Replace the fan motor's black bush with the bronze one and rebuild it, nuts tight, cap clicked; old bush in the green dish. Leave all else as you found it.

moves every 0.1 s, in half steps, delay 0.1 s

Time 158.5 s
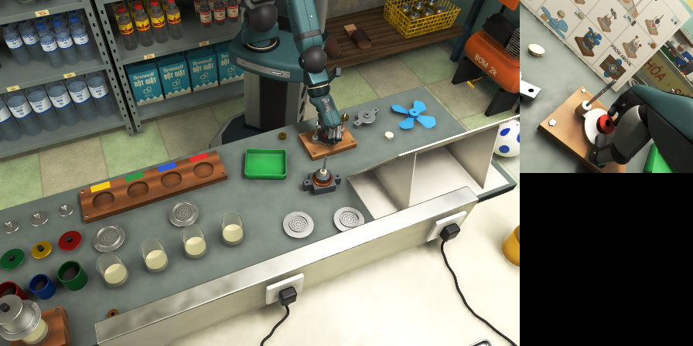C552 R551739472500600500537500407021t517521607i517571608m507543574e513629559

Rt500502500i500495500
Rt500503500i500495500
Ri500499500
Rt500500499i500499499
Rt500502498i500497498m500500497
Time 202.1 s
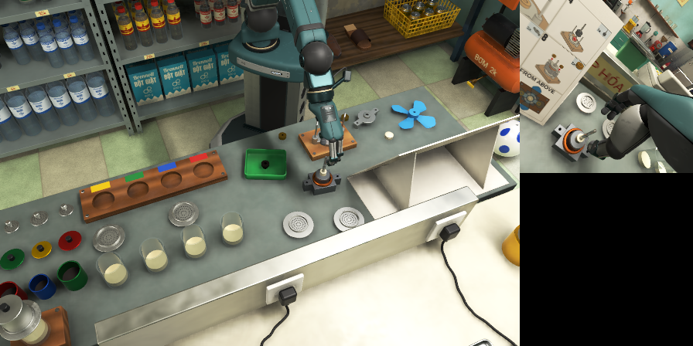C552 R544709431500600501524501403051t515514624i523580625m506580625e513637542

hold
hold
R499532503
R501566502
R500592500
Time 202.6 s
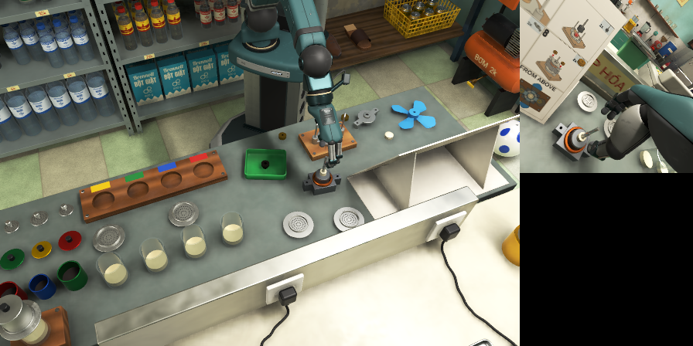C552 R543714432500600500524501403052t515513624i523580625m506580625e513638542

R500598500
R499582503
R501552502
R500522500
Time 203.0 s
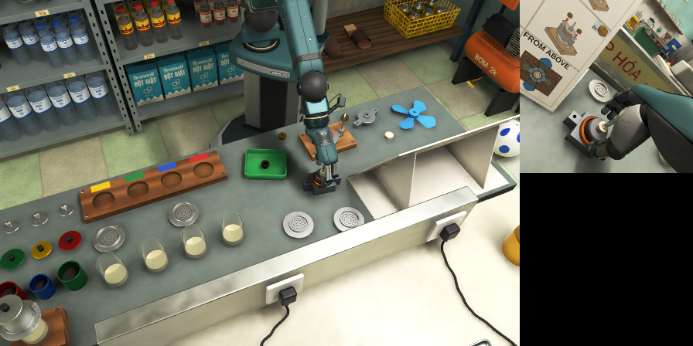C552 R544732432500600501524501403052t515513624i523580625m506580625e514641537

R500508500
hold
Rt500505500i500495500m500495500
hold
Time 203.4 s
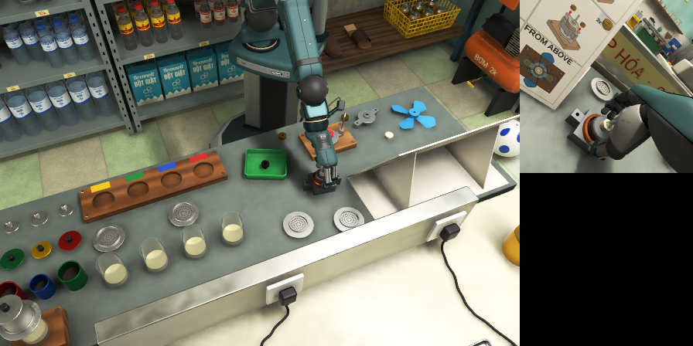C552 R544734431500600500524500403052t515513624i523580625m506580625e514642535

R498500501t500505500m500495500
Rt500504500i500496500m500496500
R500500500t500504500i500496500m500496500
Rt500504500i500496500m500496500
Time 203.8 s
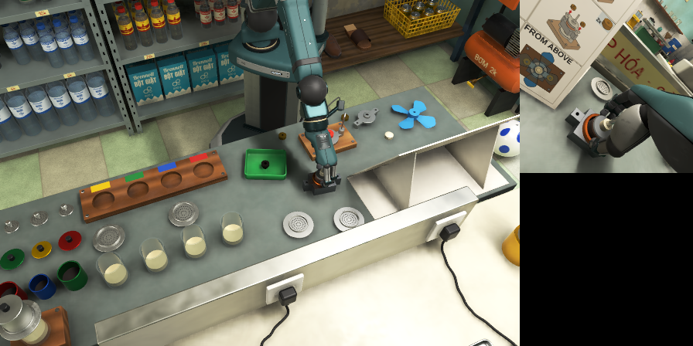C552 R543734432500600500524500403040t515519624i523574625m506574625e514642536

Rt500504500i500496500m500496500
Rt500499500i500499500m500501500
Rt500506499i500498500m500498499
Rt501514497i500494499m500494498
Rt501520495i499491498m500491497
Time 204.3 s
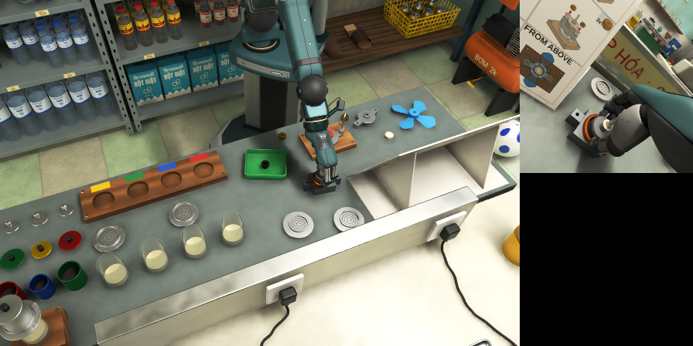C552 R544734431500600500524500403036t515521624i523572625m506572625e514642536

hold
Rt501518496i499490498m500490498
hold
hold
R500488500m500490497
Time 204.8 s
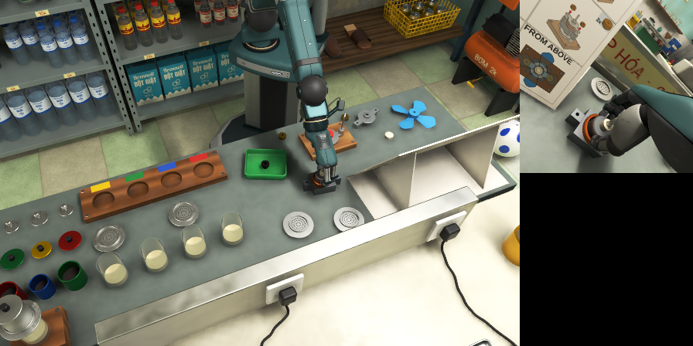C552 R544734431500600500524500403033t515523624i524571625m506571625e514642535

R501474502
R501450502
R500430506
R505428528499498498500
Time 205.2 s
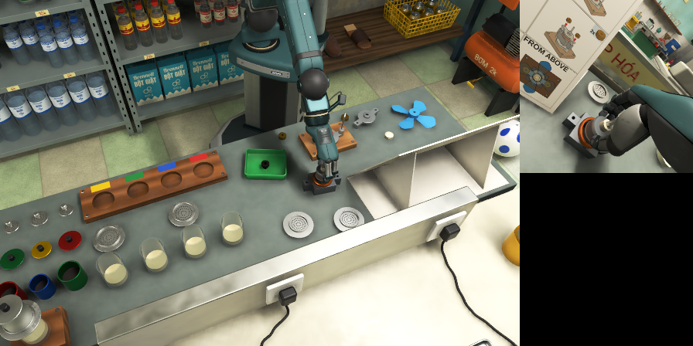C552 R544727432500600500524501403033t515522624i524570625m507571625e514641537

R510440556500496500500
R516458576500494500500
R518472586500492500500
R520484589500492500500
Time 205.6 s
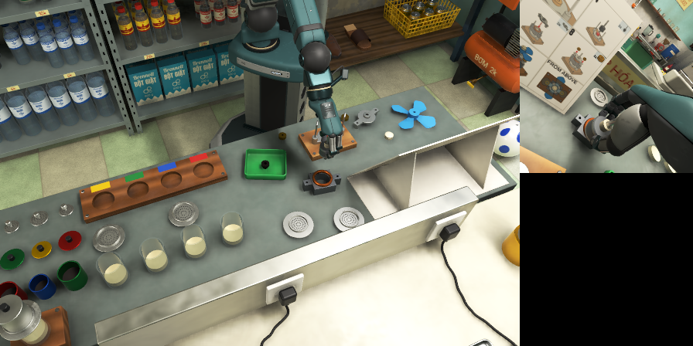C552 R546717442500600500526500404033t515522624i524570625m507571625e512634549

R520492591500490500500t502519496
R520502591503490501500
R519510587503490501500
R516520571502492499500
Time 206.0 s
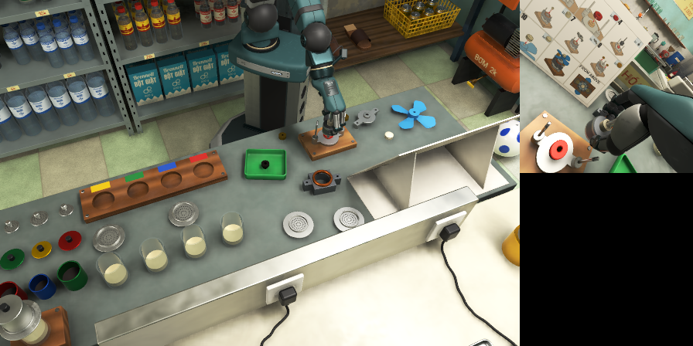C552 R550715463500600500534500406033t516523624i524570625m507571625e510627564

R514528550500494500500
R509524527
R504512509
hold
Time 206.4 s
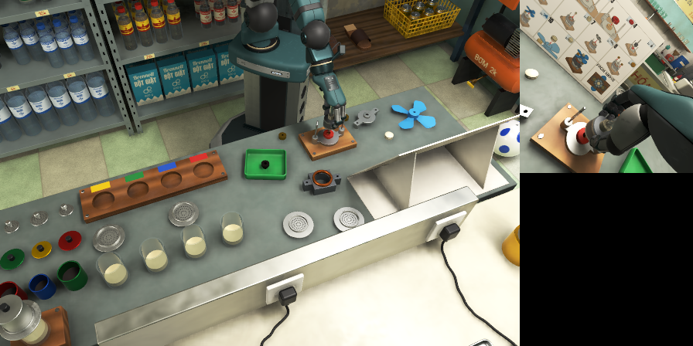C552 R552720472500600499537499407033t516523625i524570625m507571625e508626570

hold
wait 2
R500502500501498502500
R500508500502496504500
R502512499
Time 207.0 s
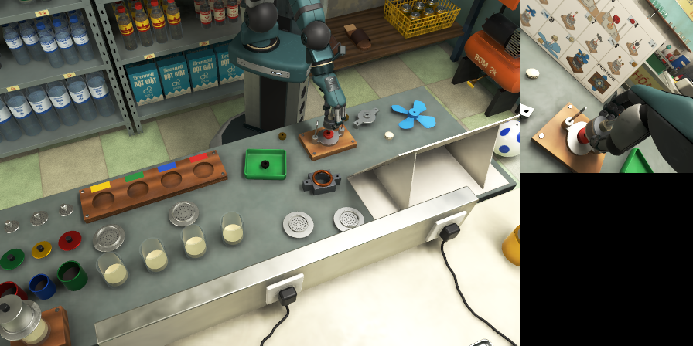C552 R552721472500600500538500407033t516523625i524570625m507571625e509626569

R500514500
R500520500
R500526500
R500524500
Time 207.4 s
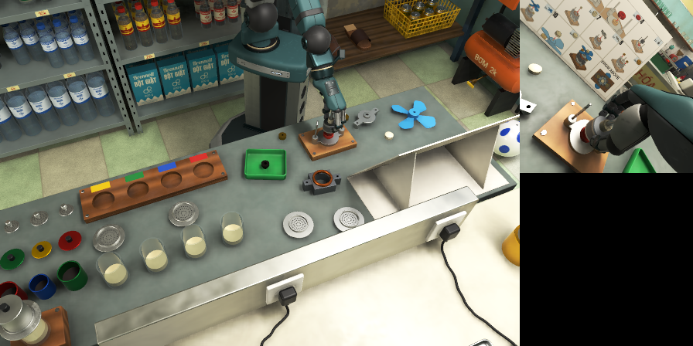C552 R552725472499600500539501408033t516523625i524570625m507571625e510627567

R498516501
hold
hold
hold
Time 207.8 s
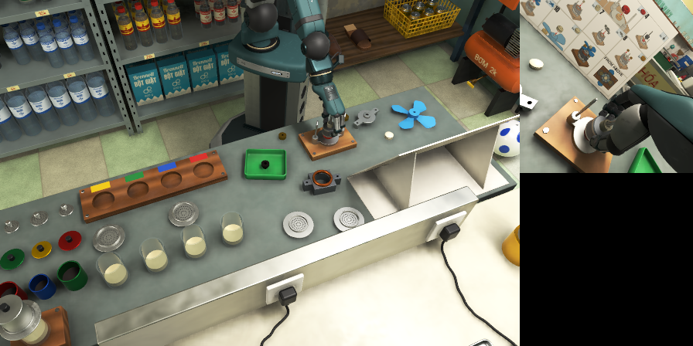C552 R552728472499600500539501408033t516523624i524570625m507571625e510627565

R500502500t501510498i499495499m499495498
Rt500501500i500500501m500499500
Rt500498500i500502500m500502500
Rt500496500i500504500m500504500
Rm500503500
Rt500498500i500502500
hold
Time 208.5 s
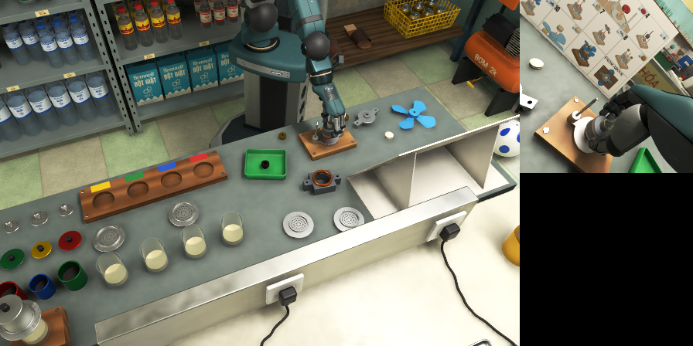C552 R552729472499600500539501408041t516518625i524575626m507575625e510627565

Rt500501500
R500492500t500495500i500506500m500506500
R500476500
R500456500i500504500
R500438500
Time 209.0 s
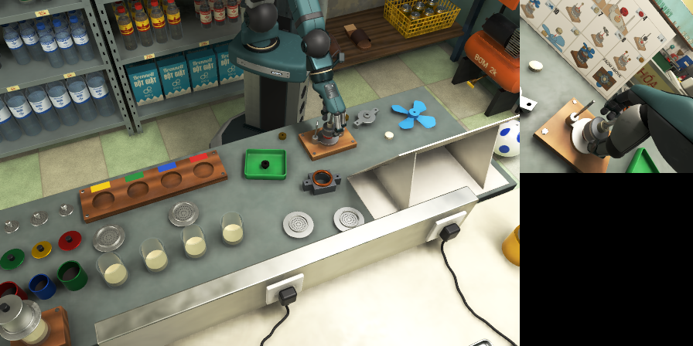C552 R552725472499600500539501408050t515514625i524580626m507580625e510627566

R488438486500504500500t500490500i500510500m500510500
R466448455500510500500
R453470428500516500500
R453494413500516500500
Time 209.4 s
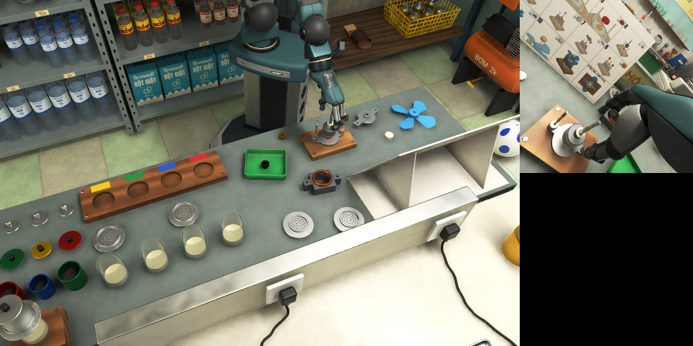C552 R548714466499600500534501406068t515506625i524589626m507589626e508626569

R463512405500514500500
R477524401499510498500
R492536402497508499500
R503548408
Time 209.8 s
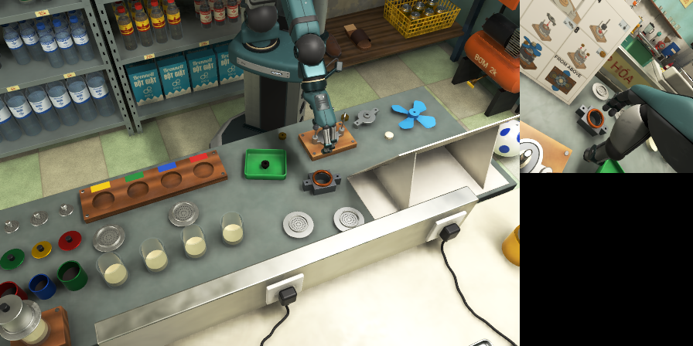C552 R542716446499600501525501403071t515504625i524590626m507590625e510631555

R508556425497502499500
R510560450
R506548474
R502528490
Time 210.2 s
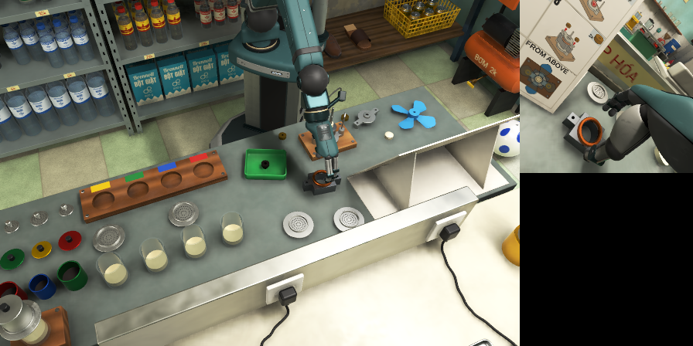C552 R544728432500600501524501403071t515504625i524590626m507590625e514640539

hold
hold
hold
hold
R500522500
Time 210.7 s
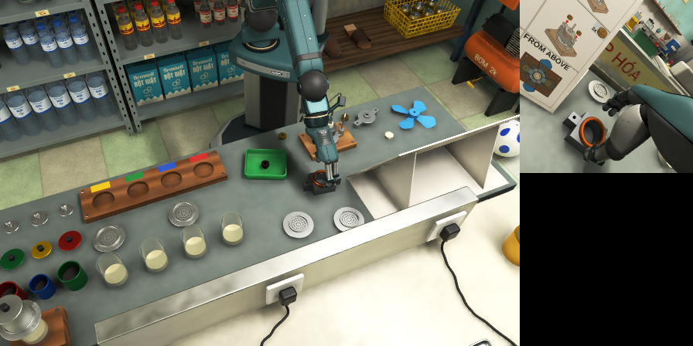C552 R544730431500600500524500403071t515504625i524590626m507590625e514641537

R500544500
R500548500
R500534500
R500518500
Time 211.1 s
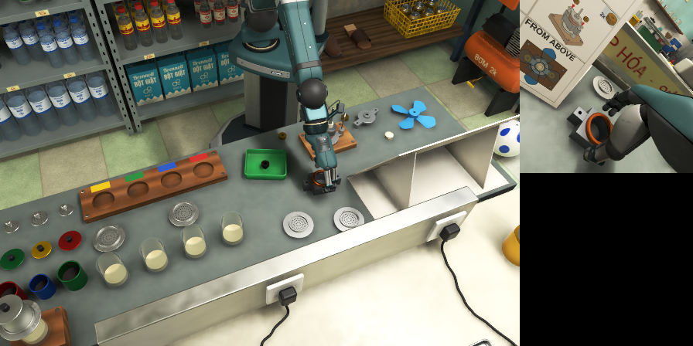C552 R544737431500600500524500403071t515504625i524590626m507590625e515643534

hold
hold
Rt500504500i500496500m500495500
R500500500
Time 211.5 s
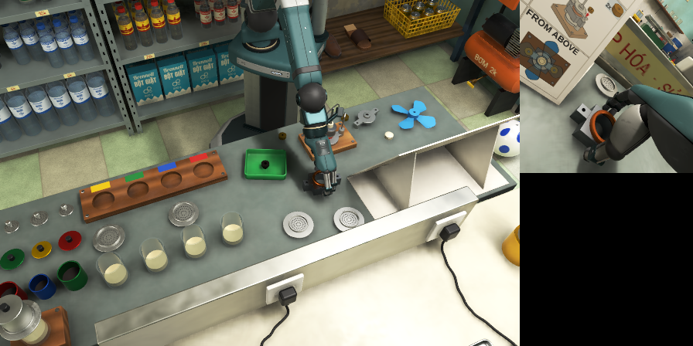C552 R544740431500600500524500403071t515504625i524590626m507590625e515644533

Rt500504500m500495500
Rt500504500i500496500m500495500
Ri500496500m500495500
Rt500503500i500496500m500495500
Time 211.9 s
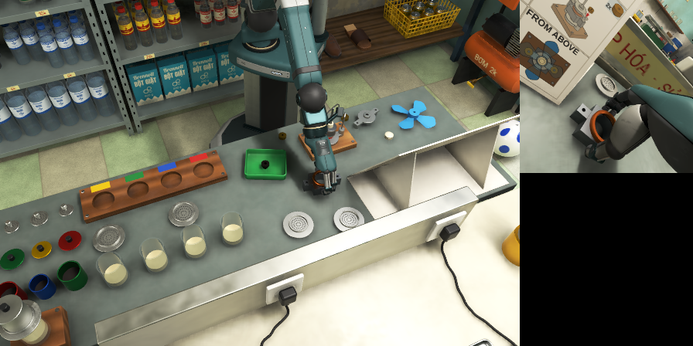C552 R544740431500600500524500403061t515508625i524585626m507584626e515644533

Rt500504500i500495500m500499500
hold
Rt500504499i499498499m500497499
Rt501516498i499493499m500490498
Rt502528495i499486498m499484496
Rt502532493i499484498m499483496
Rt502533492i499482497m499481495
Rt502533492
hold
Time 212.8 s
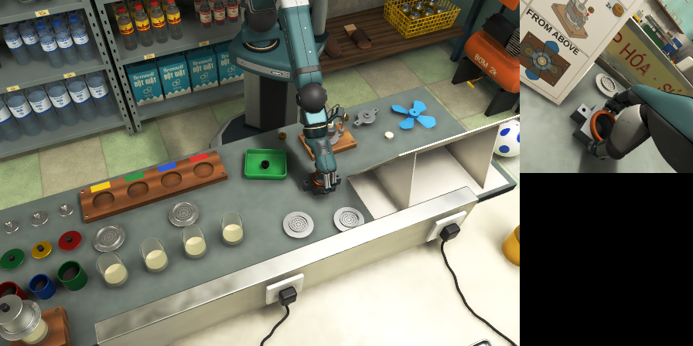C552 R544740431500600500524500403052t515513624i524580625m506580625e515644533

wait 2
R500492500
R501480502
R500454506
R502430514
R505410528500498500500
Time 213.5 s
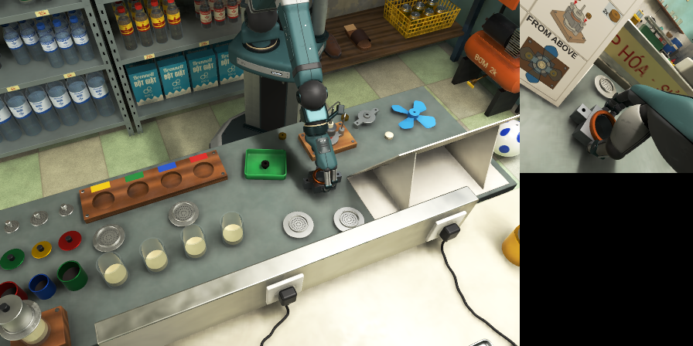C552 R544736432500600500524500403052t516513624i524580625m506580625e515643535

R509404542500496500500
R512408556500496500500
R514416566500494500500
R515422574500494500500
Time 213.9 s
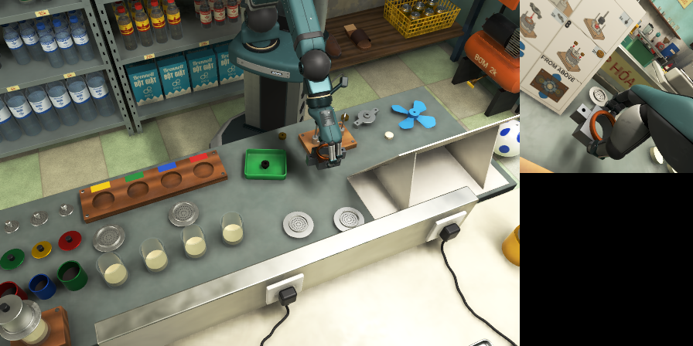C552 R546718440500600500526500403052t515513624i524580625m506580625e513634547

R516426580500492500500
R517434584503492501500
R518446586503492501500
R519474587502490499500
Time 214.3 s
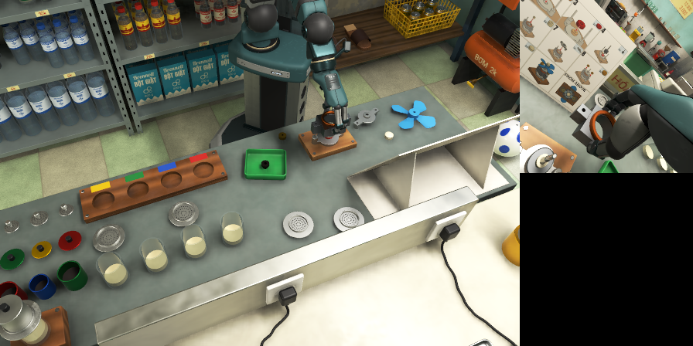C552 R549703456500600500531500405052t516513624i524580625m506580625e509627564

R518502581500490500500
R512538551
R506560519
R503546503
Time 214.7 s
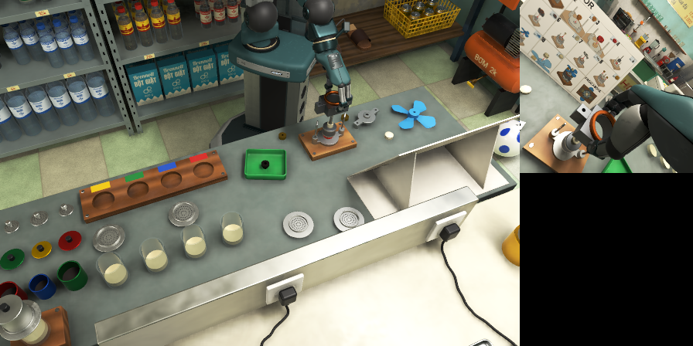C552 R552703472500600499537499407052t516513624i524580625m506580625e506625576

R503514501
hold
R500496500
hold
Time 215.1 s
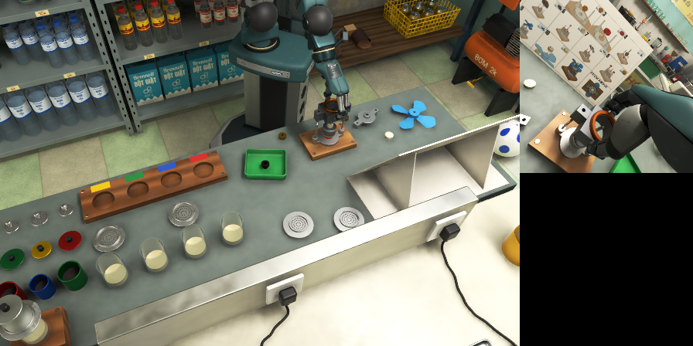C552 R552710472500600500537500407052t516513624i524580625m506580625e507625574

R500500500501500502500
R500504500
R500508500
R500514500500500500500
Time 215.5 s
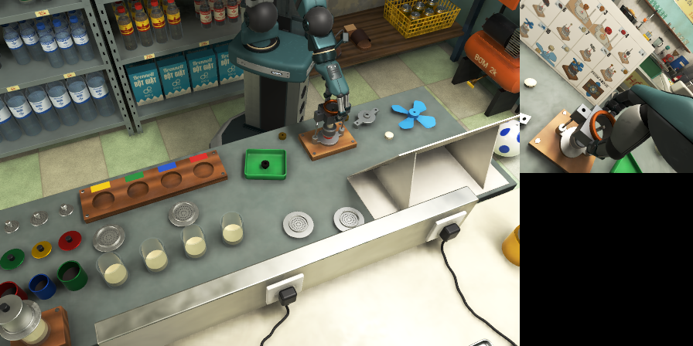C552 R552711472500600500537501407052t516513624i524580625m506580625e507625573

R500528500
R500544500500498500500
R499554503
R499556503
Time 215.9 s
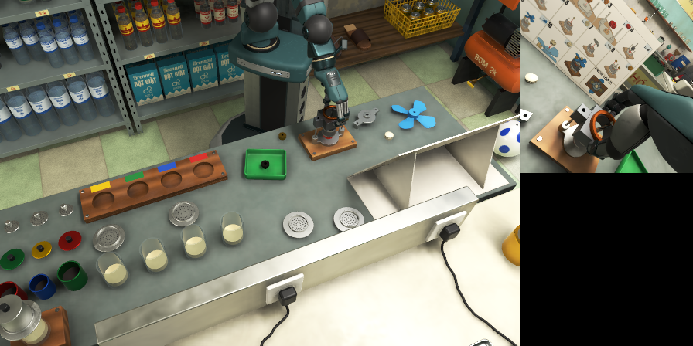C552 R552717472499600501538501407052t516513624i524580625m506580625e508626570

R499544503500498500500
R500528500
R500512500
R500502500500500500500
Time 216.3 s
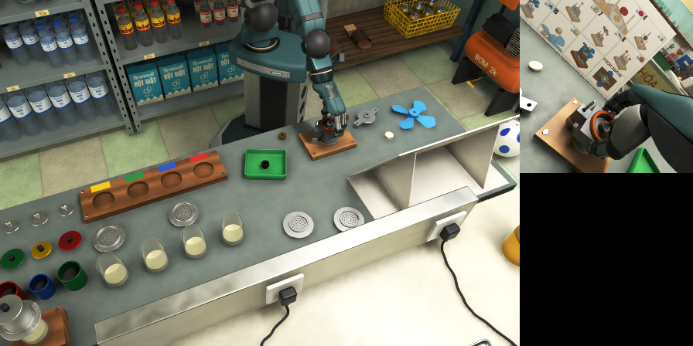C552 R552728472499600500538501408052t516513624i524580625m506580625e510627566

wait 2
R498500501t501518497i499491499m500491498
Rt499500500i500499500m500499500
Rt500498500i500502500m500502500
Rt500497500i500504500m500504500
Rt500498500
